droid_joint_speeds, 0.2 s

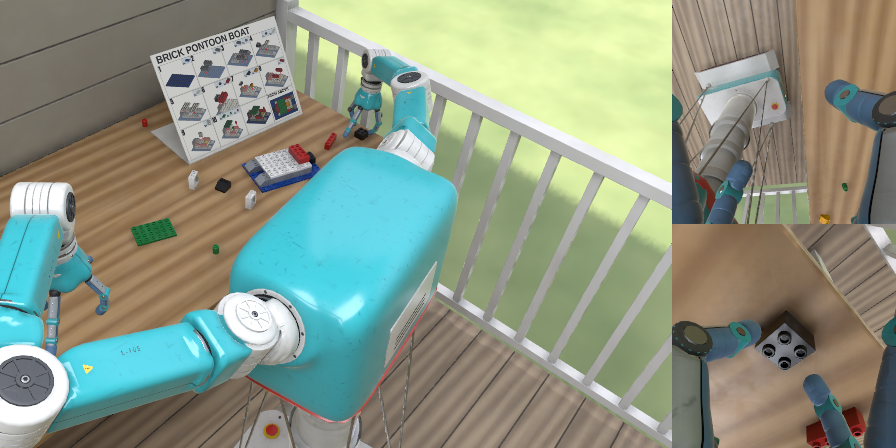R joints 38 81 -54 34 -71 78 -34, 348 -758 36, 1 9 -100, -99 14 0, 45, tips 0 -29 123, 92 0 112, 0 29 123, -91 0 113. L joints 114 95 -89 128 -62 91 83, 331 331 301, 1 0 -100, 87 49 0, 73, tips 0 43 123, 94 0 111, 0 -43 123, -93 0 111. Torso joints 392. Base. Camera -287 727 1134, 30 -66 -68, -86 -50 10

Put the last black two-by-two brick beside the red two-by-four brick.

[0.01, -0.14, -0.01, -0.17, -0.02, -0.04, -0.09, 0.71, 0.000, 0.010, 0.000, 0.000, 0.000, 0.000, 0.000, -0.013, 0.000, -0.007, 0.000, -0.008, 0.00, 0.00, 0.00, 0.00, 0.00, 0.00, 0.00, 0.42, 0.000, 0.000, 0.000, 0.000, 0.000, 0.000, 0.000, 0.000, 0.000, 0.000, 0.000, 0.000, 0.000, 0.000, 0.000, 0.00]
